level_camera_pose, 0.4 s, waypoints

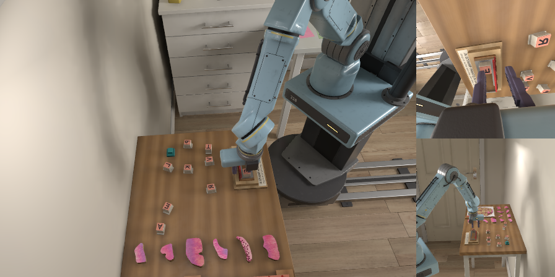R 83 731 453, 0 100 3, -99 0 -12, 32. Base. Camera 809, -3 79 61, 100 4 0
R521683363500600503401500488032 B500500500

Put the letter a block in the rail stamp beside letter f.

R501683353490598516415500448032
